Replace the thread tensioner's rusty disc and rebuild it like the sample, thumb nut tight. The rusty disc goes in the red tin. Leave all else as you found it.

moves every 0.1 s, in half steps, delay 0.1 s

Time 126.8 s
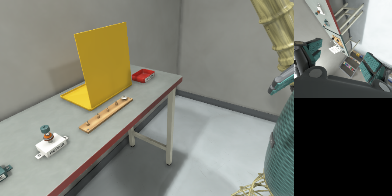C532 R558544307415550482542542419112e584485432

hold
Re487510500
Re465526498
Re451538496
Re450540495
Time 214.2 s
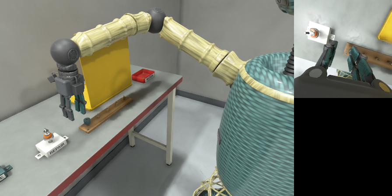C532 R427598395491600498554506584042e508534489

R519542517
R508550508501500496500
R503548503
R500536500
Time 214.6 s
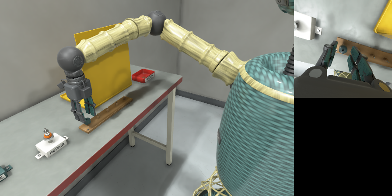C532 R432607400500600500554500584042e508538492

R499518498
hold
R500500500
hold
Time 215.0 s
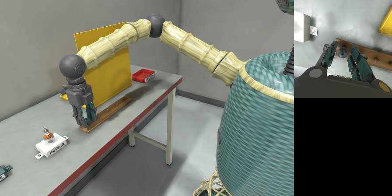C532 R432612400500600500554500584042e507540492

R500500500500500500470
hold
hold
hold
R502496499
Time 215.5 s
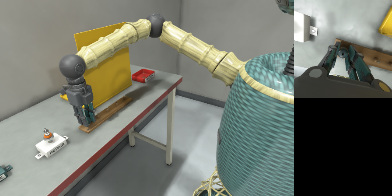C532 R432612400500600500554500584026e507540492

R502484499500494500500
R499468498500486500500
R497450497500478500500
R494438493500470500500
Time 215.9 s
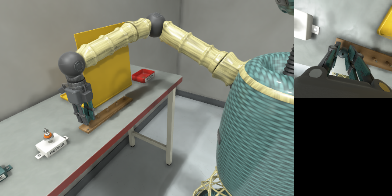C532 R432609400500600500550500587025e507539492

R485444483501466504500
R473454472500466508500
R464470462499468511500
R459478459500468515500
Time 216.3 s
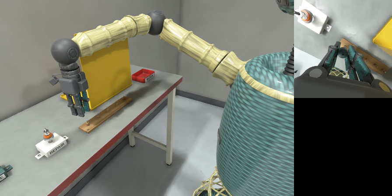C532 R429597397497600500528501596025e507536489

R456486454500468516500
R452486449499468513500
R452488447501468502500
R452490449504468493500
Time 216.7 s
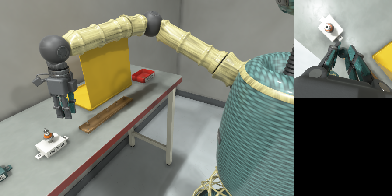C532 R419593387488599498503503600025e501536481

R455492450504468486500
R457490452504470486500
R467496466504476491500
R479504479503480495500
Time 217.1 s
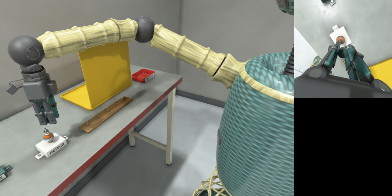C532 R409590376497600499479501598025e492540465

R488514489501484498500
R494522493502488499500
R497518497
R501506498500498500500
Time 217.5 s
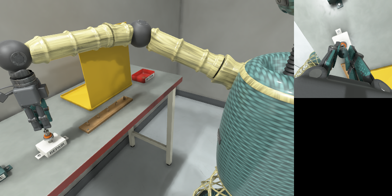C532 R406592373500600500468500595025e489543459

hold
hold
R500500500
R500502500
R500504500
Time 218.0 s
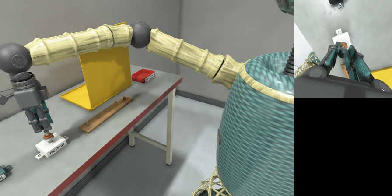C532 R405594372500600500466500594025e489543459

R500504500
R500504500
hold
R500502500
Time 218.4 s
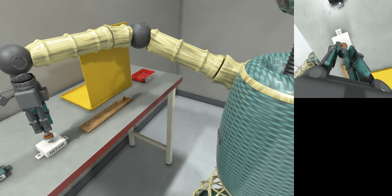C532 R405595372500600500466500594025e488543459

R500502500
R502504499
hold
R500502500
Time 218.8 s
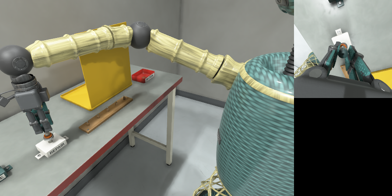C532 R405596373500600500466500594025e488544459

R500502500
R500504500
R500504500
hold
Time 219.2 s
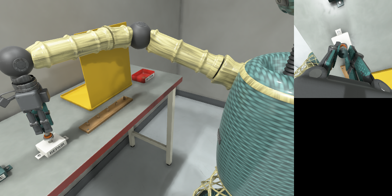C532 R405596373500600500466500594025e488544459

R500502500
R500502500
R500502500
R500502500
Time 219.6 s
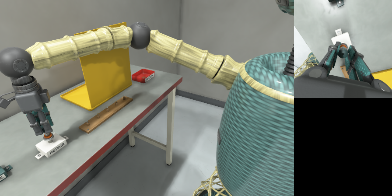C532 R405597372500600500466500594025e488544459

R500504500
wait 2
R500504500500544500500e508482500
R500504500501588502500
R500506500501604502500e512466492
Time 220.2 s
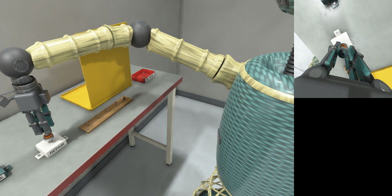C532 R405597372500600500479500598025e489543459

R500506500500606500500
R500506500500604500500
R500506500500604500500
R500506500500606500500
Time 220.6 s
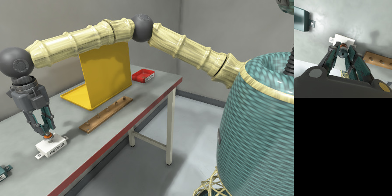C532 R405597372500600500562500579025e491536456

R500506500501606502500
R500506500500606500500e514464482
R500506500500606500500
R500506500502606501500
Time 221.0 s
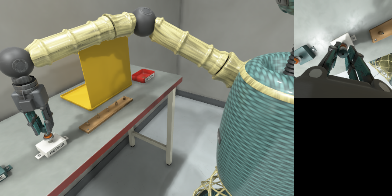C532 R405597372500600499598500520025e493529453

R500506500502608499500
R501506502502610499500
R501506502502612501500
R501506502502586499500e513468473
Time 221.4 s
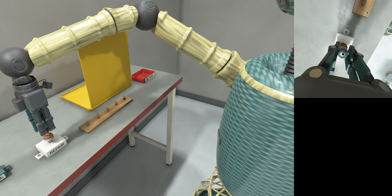C532 R405597372500600499575499434025e496522449

R501506502502540499500
R500506500502486499510
R500506500502432499500
R500506500502400499500
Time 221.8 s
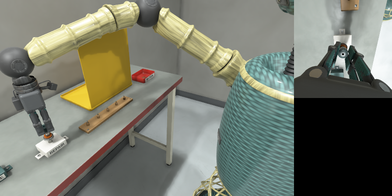C532 R405597372500600500565500424032e498519446

R500500500500392500500
R500498500500392500500
R500500500500392500500e489530520
R500502500500394500500
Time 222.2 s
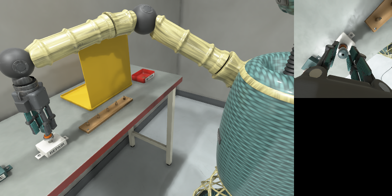C532 R405598373500600500600500495035e494527452

R502500499500396500500
R502500499499396498500
R499500498499394498500
R499500498500396500500
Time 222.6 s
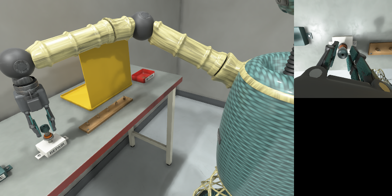C532 R405598373500600500573500568035e492534456

R500500500500396500500
R500500500500396500500e494520508
R499500498500396500500
R501498498500402500500
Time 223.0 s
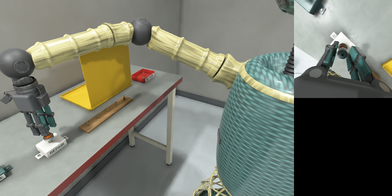C532 R405598373500600500503500600035e490540458

R502500499500440500500
R500502500500488500477
R500500500502542499500
R500500500500586500500
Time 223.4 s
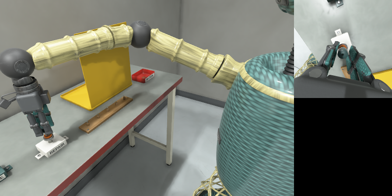C532 R405598372500600500473500596026e489543459

R500500500500604500500
R500500500500606500500
R500500500501608502500
R500500500502608499500
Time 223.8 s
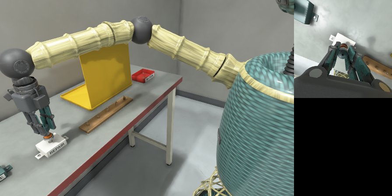C532 R405598372500600499548500588025e490538458

R500500500500606500500e512464484
R500500500501606502500
R500500500502608501500
R500500500502606499500
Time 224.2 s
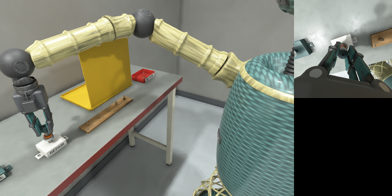C532 R405598372500600499597500526025e493531455

R500500500502606499500
R501500502502608501500
R501500502502608501500e517460472
R501500502502606499500
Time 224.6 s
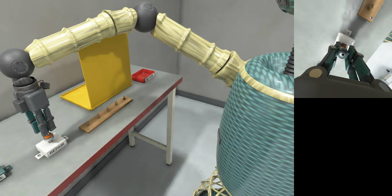C532 R405598372500600499585500448025e495525451

R501500502502608499500
R501500502502600501500
R501500502502562501500e512474476
hold
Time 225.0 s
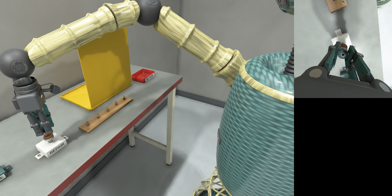C532 R405598372500600499527499404025e498517445

R501500502502502499500
hold
R501500502502492499510
R501500502502454499500
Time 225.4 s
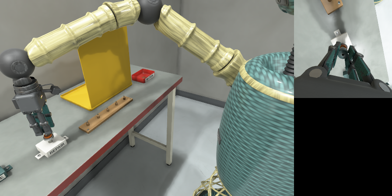C532 R405598372500600499524500403026e499516443

R500500500500414500500
R499500498500396500500
R499500498500392500500e486532523
R499500498500394500500
